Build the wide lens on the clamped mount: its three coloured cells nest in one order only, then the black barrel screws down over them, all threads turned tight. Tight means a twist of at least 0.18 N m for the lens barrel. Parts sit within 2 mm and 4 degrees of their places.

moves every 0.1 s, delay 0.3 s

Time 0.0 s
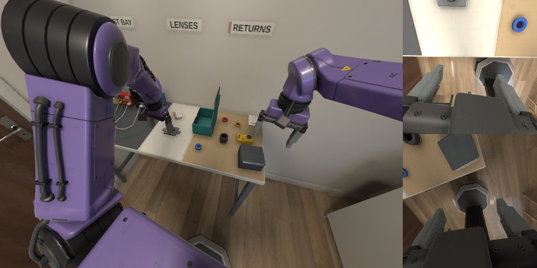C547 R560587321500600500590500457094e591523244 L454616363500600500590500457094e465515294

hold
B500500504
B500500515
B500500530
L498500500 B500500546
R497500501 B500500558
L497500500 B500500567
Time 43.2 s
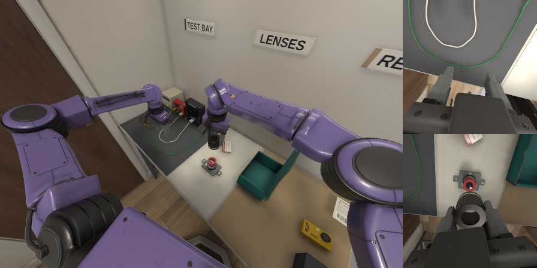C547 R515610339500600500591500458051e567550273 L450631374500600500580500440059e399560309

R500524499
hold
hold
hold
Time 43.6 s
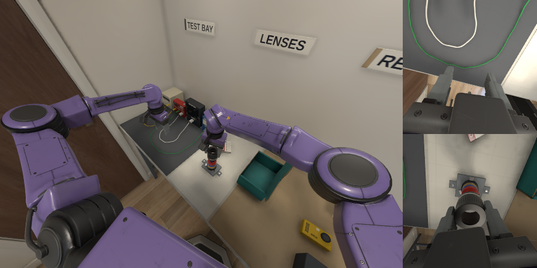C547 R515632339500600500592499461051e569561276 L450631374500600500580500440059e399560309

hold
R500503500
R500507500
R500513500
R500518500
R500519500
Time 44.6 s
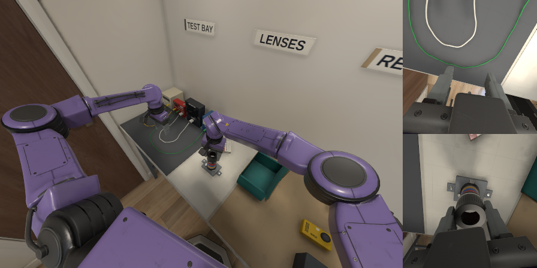C547 R515640339500600500592500462051e568566277 L450631374500600500580500440059e399560310

R501521500
R500516500
R500511499
hold
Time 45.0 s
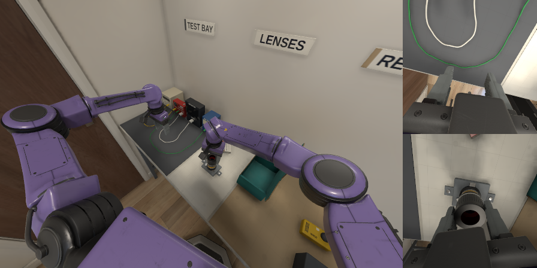C547 R515647339500600500592500462051e568570277 L450631375500600500580500440059e399560310

hold
hold
R500500500500510500500
R500500500500524501500
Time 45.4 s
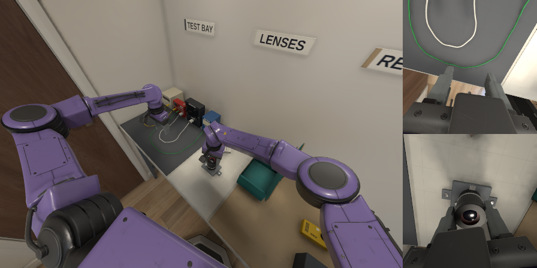C547 R515652339500600500592500462052e567572278 L450631374500600500580500440059e399560310

R500500500500544501500
R500500500500560501500
R500500500500570501500
R500500500500575501500
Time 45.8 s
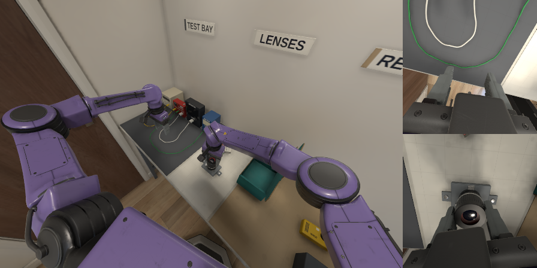C547 R515652339500600500586500448051e568572278 L450631375500600500580500440059e399560310

R500500500501576500500
R500500500501577500500
R500500500501577500500
R500500500501577500500
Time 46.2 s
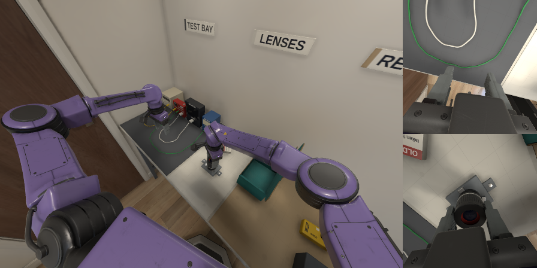C547 R515652339500600500525500403051e568573278 L450631375500600500580500440059e399560310

R500500500501577500500
R500500500501576500500e500501501
R500500500501576500500
R500500500501576500500
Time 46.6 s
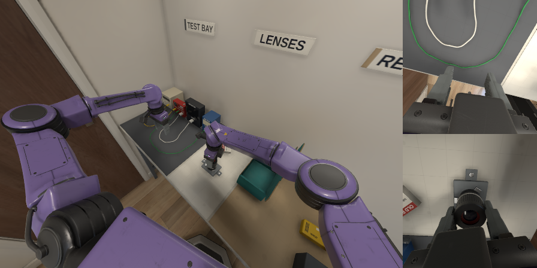C547 R515652339500600500451500413051e568575278 L450631374500600500580500440059e399560310

R500500500501577499500
R500500500501577499500
R500500500500577499500
R500500500500577500500
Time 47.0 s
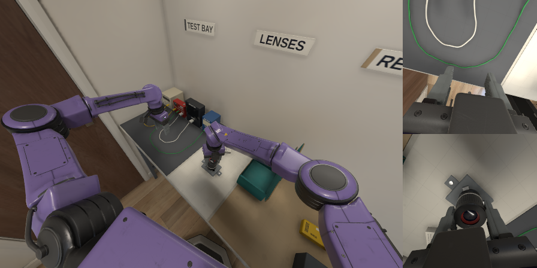C547 R515652339499600500400499492051e569575278 L450631375500600500580500440059e399560310

R500500500500577500500
R500500500500577500500
R500500500500577500500
R500500500500575500500
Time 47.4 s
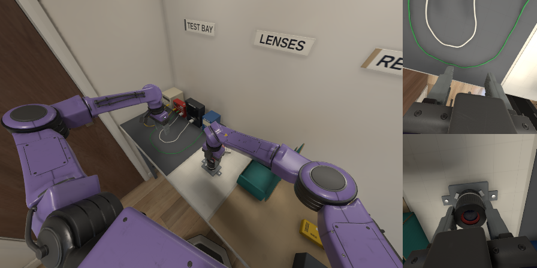C547 R515652339500600500423500563051e570577278 L450631375500600500580500440059e399560310

R500500500500566500500
R500500500500553500500
R500500500500537500500
R500500500500523500513
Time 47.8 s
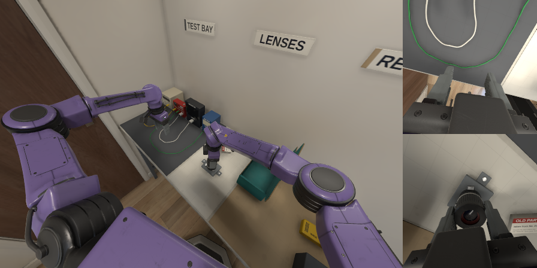C547 R515652339500600500509500600051e570579277 L450631375500600500580500440059e399560310

R500500500500502500500
R500500500500482500500
R500500499500459500500
R500500499500442500500
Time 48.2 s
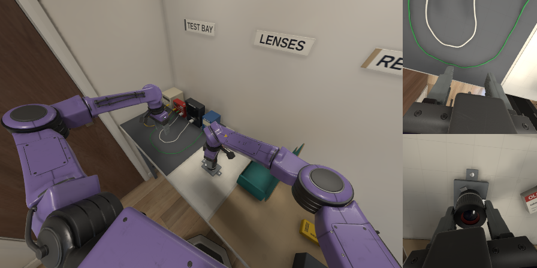C547 R515652339500600500548500587064e570580277 L450631375500600500580500440059e399560310

R500500499500431500500
R500500500500426500500
R500500500500425500500
R500499500499425500500
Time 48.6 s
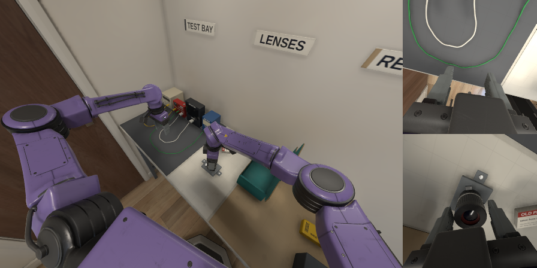C547 R515652339500600500505500600064e570579277 L450631374500600500580500440059e399560310

R500499500500425500500
R500500500500425500500
R500500500500425500500
R500500500500425500500
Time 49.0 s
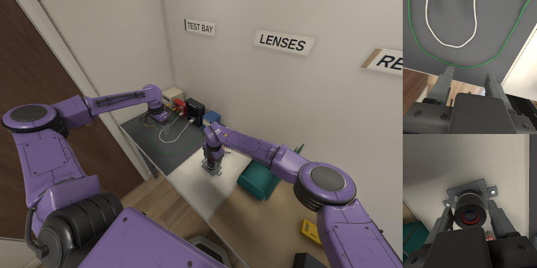C547 R515652339500600500428500570064e570578278 L450631374500600500580500440059e399560310

R501500500500425500500
R501500500500425500500
R500499500500425500500
R500499500500424500500
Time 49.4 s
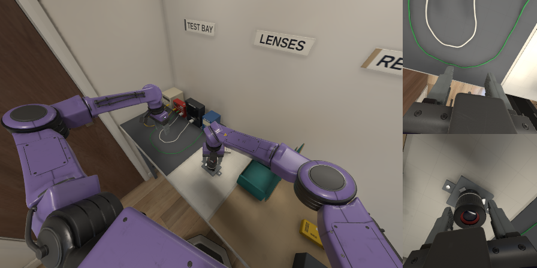C547 R515652339500600500400500492064e569576278 L450631375500600500580500440059e399560310

R500500500500424500500
R500500500500425500500
R500500500500425500500
R500500500499425500500
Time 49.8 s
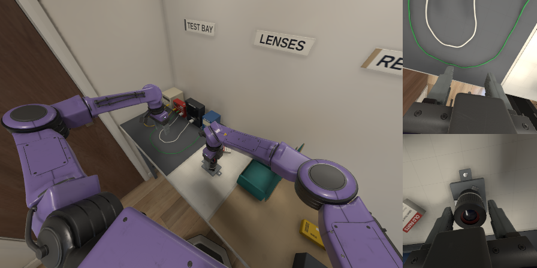C547 R515652339500600500433500426064e568575278 L450631374500600500580500440059e399560310

R501500499499425500500
R501500500500427500500
R500499500500435500500
R500499500500447500500
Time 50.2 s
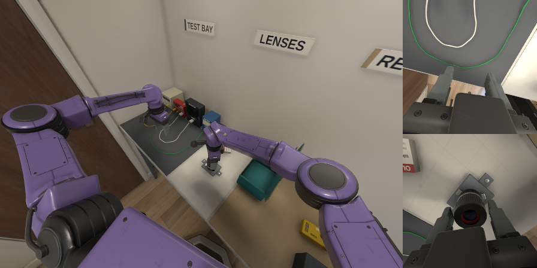C547 R515652339500600500512500401064e568574278 L450631374500600500580500440059e399560310

R500500500500462500500
R500500500500478500474
R500500500500498500500
R500500500500519500500
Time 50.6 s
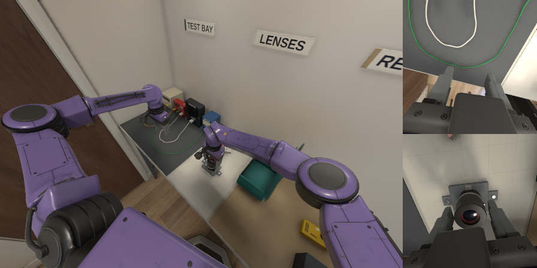C547 R515652339500600500577500436064e568573278 L450631374500600500580500440059e399560310

R500500500500541500500
R500500500500559500500
R500500500500569500500
R500500500500574500500
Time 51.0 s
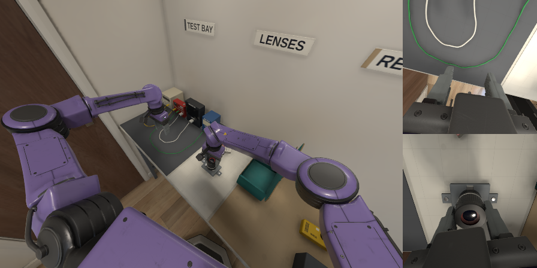C547 R515652339500600500581500441051e568573278 L450631375500600500580500440059e399560310

R500500500500575500500e500501500
R500500500500575500500
R500500500500575500500
R500500500500575500500
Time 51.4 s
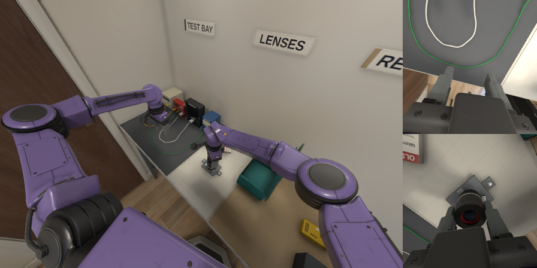C547 R515652339500600500518500402051e568574278 L450631375500600500580500440059e399560310

R500500500500575500500
R500500500500575500500
R500500500500575500500
R500500500500576500500
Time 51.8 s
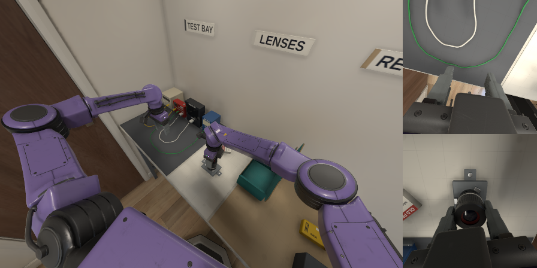C547 R515652339500600500446500416051e568575278 L450631375500600500580500440059e399560310

R500500500500576500500
R500500500500575500500
R500500500500575500500
R500500500500575499500
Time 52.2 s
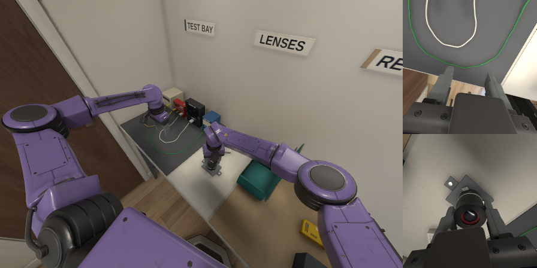C547 R515652339500600500401500485051e569576278 L450631375500600500580500440059e399560310

R500500500500575499500
R500500500500575500500e499502501
R500500500500575500500
R500500500500574500500
